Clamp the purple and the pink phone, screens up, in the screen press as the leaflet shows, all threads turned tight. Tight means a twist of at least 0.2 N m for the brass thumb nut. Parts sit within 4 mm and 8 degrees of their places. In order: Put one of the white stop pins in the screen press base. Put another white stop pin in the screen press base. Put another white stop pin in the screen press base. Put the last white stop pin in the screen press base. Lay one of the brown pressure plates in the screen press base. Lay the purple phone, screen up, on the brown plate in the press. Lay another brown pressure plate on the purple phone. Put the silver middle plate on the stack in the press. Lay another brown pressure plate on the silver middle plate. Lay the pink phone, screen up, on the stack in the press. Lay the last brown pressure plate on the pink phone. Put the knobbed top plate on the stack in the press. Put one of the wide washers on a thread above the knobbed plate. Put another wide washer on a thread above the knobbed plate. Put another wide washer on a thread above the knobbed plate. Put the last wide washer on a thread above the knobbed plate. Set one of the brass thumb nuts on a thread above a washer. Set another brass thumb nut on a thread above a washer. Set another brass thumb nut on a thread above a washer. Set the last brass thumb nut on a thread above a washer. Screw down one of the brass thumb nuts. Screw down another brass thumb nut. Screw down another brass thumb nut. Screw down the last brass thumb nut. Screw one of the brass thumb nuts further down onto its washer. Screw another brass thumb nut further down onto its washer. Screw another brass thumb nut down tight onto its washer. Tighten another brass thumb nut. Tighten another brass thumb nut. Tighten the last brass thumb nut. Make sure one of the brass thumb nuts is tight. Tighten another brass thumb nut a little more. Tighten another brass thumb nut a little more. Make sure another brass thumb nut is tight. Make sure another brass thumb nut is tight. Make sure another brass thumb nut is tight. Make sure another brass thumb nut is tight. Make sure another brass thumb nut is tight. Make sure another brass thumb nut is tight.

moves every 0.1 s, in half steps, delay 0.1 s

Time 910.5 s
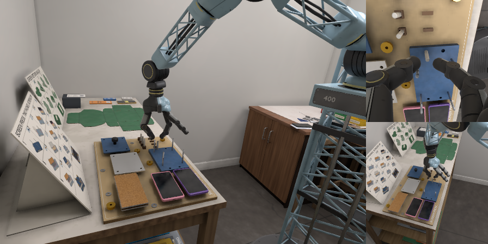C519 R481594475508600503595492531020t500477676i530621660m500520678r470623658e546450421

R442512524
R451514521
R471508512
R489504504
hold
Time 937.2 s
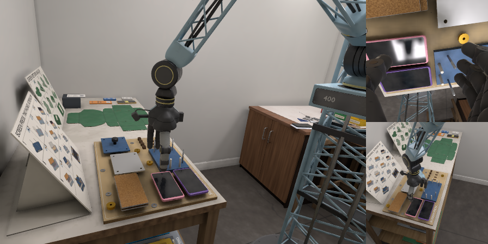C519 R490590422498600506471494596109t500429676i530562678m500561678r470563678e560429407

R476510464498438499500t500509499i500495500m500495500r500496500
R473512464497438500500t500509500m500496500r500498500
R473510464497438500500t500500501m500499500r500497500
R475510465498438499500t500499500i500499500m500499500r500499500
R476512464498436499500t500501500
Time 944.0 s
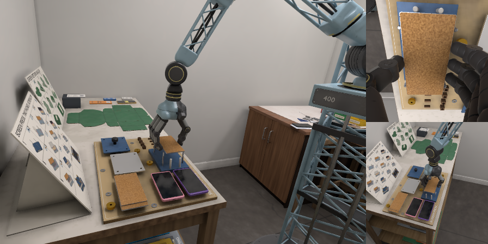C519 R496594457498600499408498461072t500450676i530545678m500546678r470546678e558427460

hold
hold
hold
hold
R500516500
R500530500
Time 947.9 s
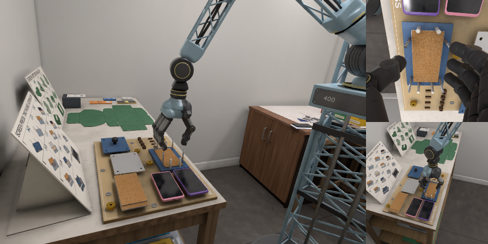C519 R503589445498600499408498461068t500453676i530544678m500544678r470544678e562419450

R552522405
R551532404
R546536413t500501500
R536530433
R526520454500498500500
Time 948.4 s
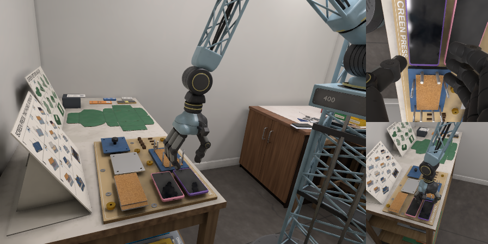C519 R516596421498600499408498461067t500454676i530544678m500544678r470544678e561421431

R512508476
R504502493
hold
hold
R500520503
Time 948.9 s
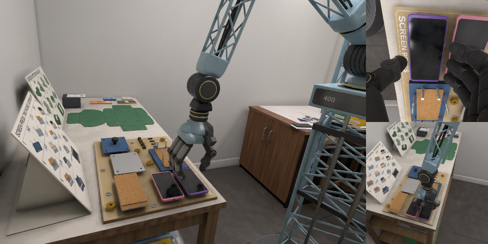C519 R518598416498600499408498460067t500454676i530544678m500544678r470544678e561421428

R502536504
R500540503
R499530502
R503516500
hold
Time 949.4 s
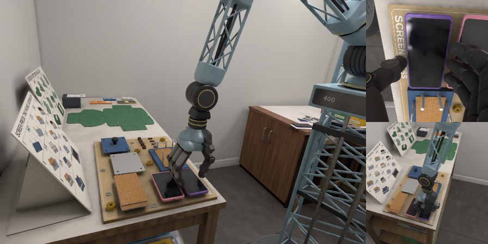C519 R518606417498600499408498460067t500454676i530544678m500544678r470543678e556427428

R500500500
hold
hold
R500502500
R502504501
R507502504
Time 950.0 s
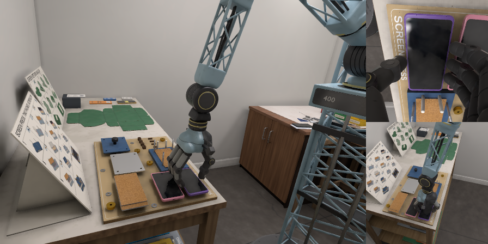C519 R518606417498600499408498460066t500454676i530544678m500543678r470543678e556427428

R513502506
R518502507
R516502506
R510502503
hold
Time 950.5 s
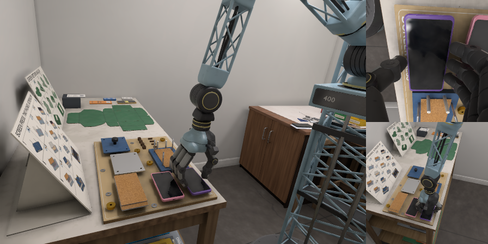C519 R521606418497600499408497460067t500454676i530544678m500544678r470544678e557427428

Ri500499499
Rm500499499
R502500501t500498500i500501499m500501499r500501500
R502494501t500495500i500505500m500505500r500506500
R502486501t500491500i500510500m500510500r500510500
R500478500r500510500
R502476501t500494500r500505500
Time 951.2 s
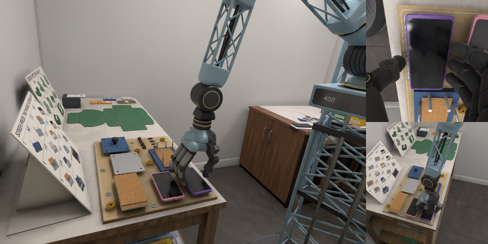C519 R522604419498600499408498460078t500449676i530550678m500550678r470551678e558424429

R502478501500498500500m500502500
R502484501
R502492501
R502498501
hold
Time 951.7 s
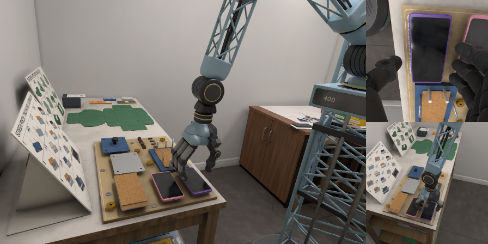C519 R522600419498600499409498460085t500445676i530553678m500554678r470554678e560421429

hold
R500518500
R500536500
R500540500
R498530499500498500500
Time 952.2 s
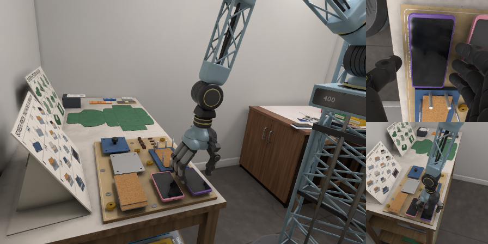C519 R522605419498600499409498460085t500445676i530553678m500554678r470554678e558425429

R500516500
hold
hold
hold
Rt500503500i500496501m500496501r500497500
Rt500507500i500492501m500493501r500493500
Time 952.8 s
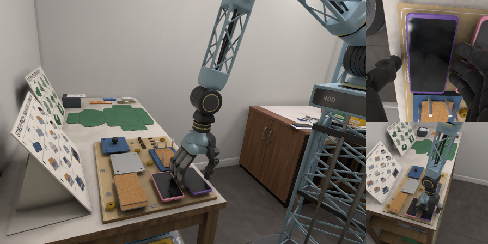C519 R522608419498600499409498459085t500445676i530553678m500553678r470553678e556428428

Rt500510500i500489500m500490500r500490500
Rt500512500i500500499m500488500r500488500
Rt500512500i500503500m500488500r500488500
Rt500501500i500498500m500500499r500500499
Rt500505499i500494500m500498499r500499499
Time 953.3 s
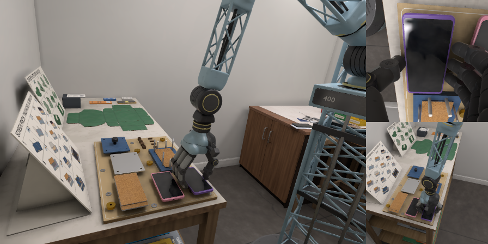C519 R522608419498600499409498459070t500452676i530549678m500545679r470545679e556428428

Rt500509498i500492500m500496499r500497499
R500492500t500510498r500495499
R500476500t500511498i500494499m500494499r500494499
R497456503m500493499
R492440509r500494500
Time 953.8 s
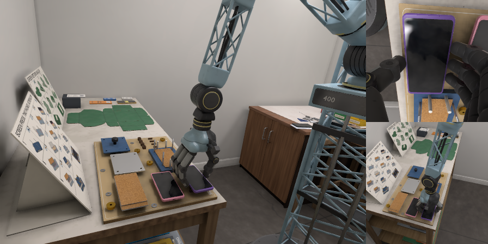C519 R522603419498600499409498459069t500453676i530545678m500545678r470546678e558424429

R486434522
R475440539500502500500
R462452560e515478563
R448466576
R440478588
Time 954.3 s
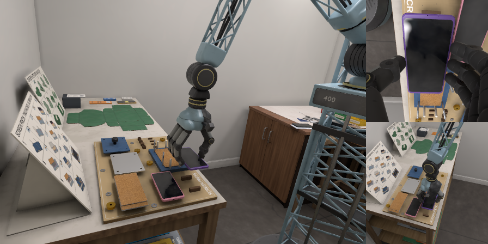C519 R513589432498600499409498459069t500453676i530545678m500545678r470546678e564416442

R439486590
R442488587500502500500
R446490582
R454494569
R468500549
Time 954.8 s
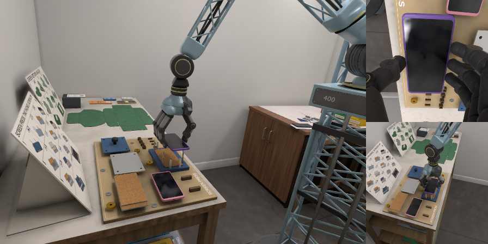C519 R499587454499600499408498460069t500453676i530545678m500545678r470546678e562420459

R481510528
R491522513
R497524503
R500512500
hold
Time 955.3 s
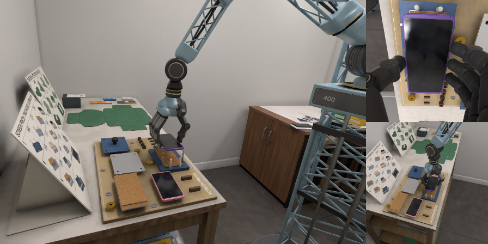C519 R496591458498600499408498460069t500453676i530545678m500545678r470546678e560424461

hold
hold
R501504498500502500500
R503506497
R501508498
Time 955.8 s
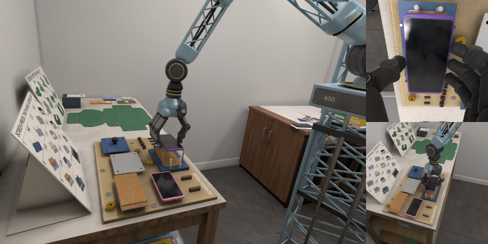C519 R496592457498600499408498461069t500453676i530545678m500545678r470546678e560425461

R500506500
R500508500
R500508500
R501506498
hold
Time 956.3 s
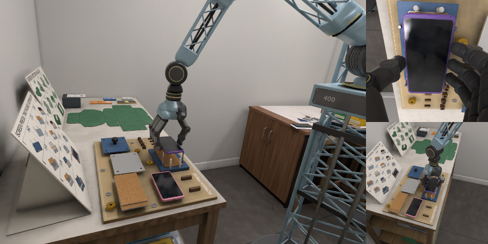C519 R496594457498600499408498461069t500453676i530545678m500545678r470546678e559426461

hold
hold
R500514500
R500532500
R500542500
R500542500
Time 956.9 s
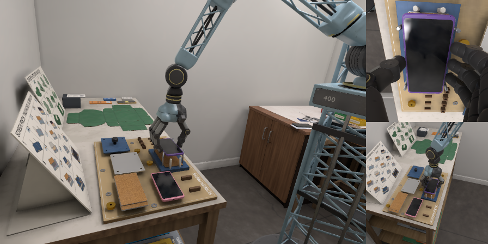C519 R496599457498600499408498461069t500453676i530545678m500545678r470546678e556431461

R502536501
R502530501
R500516500
hold
hold
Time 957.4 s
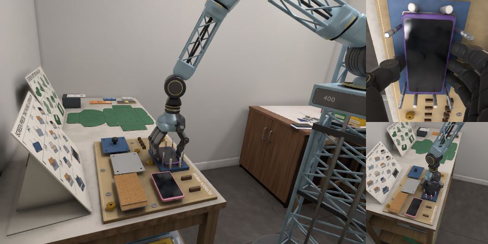C519 R496606457498600499408498461069t500453676i530545678m500545678r470546678e553435461

hold
R500502500t500508499i500496500m500496500r500496499
R500504500t500503500i500499500m500499500r500498500
Rt500499500i500501500m500501500r500501500
R502500501
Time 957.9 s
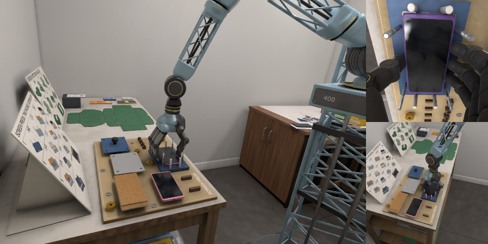C519 R496607457498600499408498461070t500452676i530546678m500546678r470546678e553436460

Rt500499500i500501500m500501500r500501500
Rt500499500i500501500m500501500r500501500
Rt500496500i500503500m500503500r500503500
Rt500492500i500506500m500506500r500506500
Rt500491500i500506500
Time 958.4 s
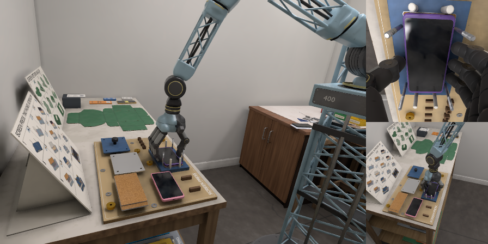C519 R496607457498600499408498461073t500451676i530547678m500548678r470548678e553436461

Rt500491500
R500498500t500498500i500501500m500501500r500501500
R500484500t500499500i500502500m500502500r500502500
R501466498t500501500
R500448494
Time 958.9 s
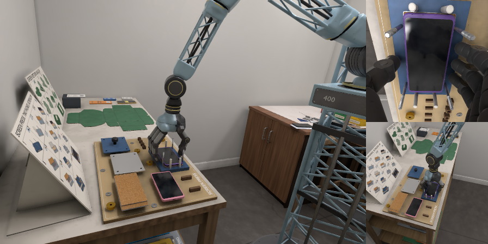C519 R496605458498600499408498461087t500443676i530553678m500553678r470553678e554433461

R495440488
R486448470
R478462452
R469476434
R464484422
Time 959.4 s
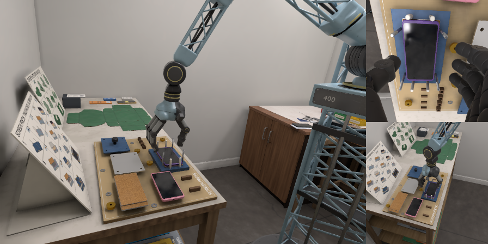C519 R494593452498600499408498461088t500443676i530554678m500554678r470554678e558426457

R461492414
R459498407
R457506406
R457516406
R457522408
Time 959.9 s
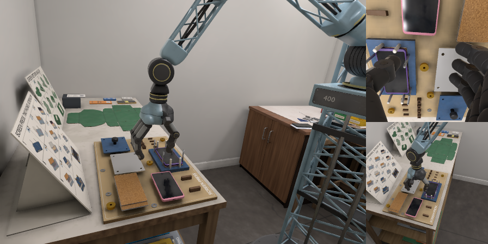C519 R483591429499600499408498461088t500443676i530554678m500554678r470554678e554430442

R459524407e476546451
R460524411e479546453
R462524418
R471518433
R478512452
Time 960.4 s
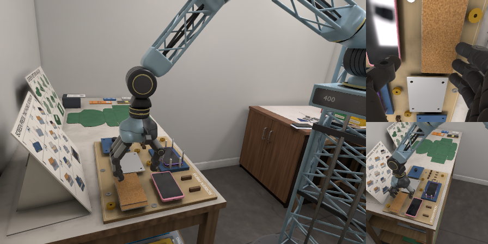C519 R471598403499600499408499461088t500443676i530554678m500554678r470554678e547444425

R488506477
R497502492
hold
hold
R502518501
